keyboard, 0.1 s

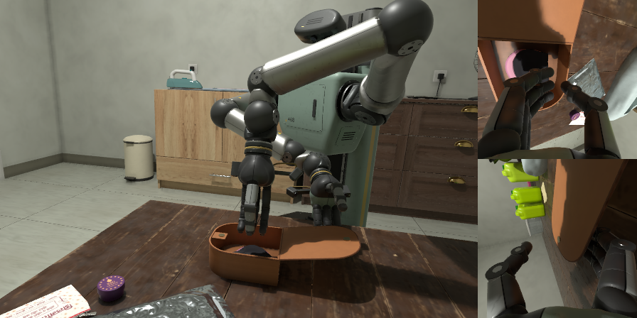R 222 278 606, -2 31 -95, 2 95 31, 84, tips 0 -52 145, 23 50 147, 0 50 147, -23 50 147. L 35 277 578, -7 92 -37, -18 -38 -91, 9, tips 0 14 145, 23 -14 146, 0 -12 147, -23 -12 147. Camera 379, 1 23 97, 100 -3 0

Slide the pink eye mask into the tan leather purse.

L> f12 x4 ring 0 1 0
